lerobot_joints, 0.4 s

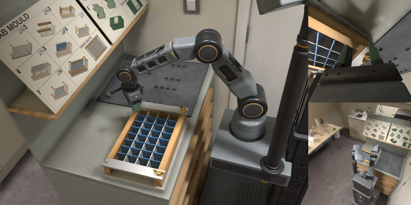R joints -13 28 88 0 64 -34, 544 115 101, 0 0 -100, 74 -67 0, 46. Torso joints 439. Base. Camera 19 934 968, 34 -66 -67, -92 -37 -10
{"j1.pos": -13.3, "j2.pos": 27.9, "j3.pos": 87.8, "j4.pos": 0.0, "j5.pos": 64.3, "j6.pos": -34.3, "grip.pos": 48, "t1.pos": 438.7, "forward.pos": 0.0, "left.pos": 0.0, "turn_left.pos": 0.0}

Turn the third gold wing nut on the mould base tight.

{"j1.pos": -9.2, "j2.pos": 19.2, "j3.pos": 100.9, "j4.pos": 0.0, "j5.pos": 59.9, "j6.pos": -42.2, "grip.pos": 49, "t1.pos": 438.7, "forward.pos": 0.1, "left.pos": 0.0, "turn_left.pos": 0.0}
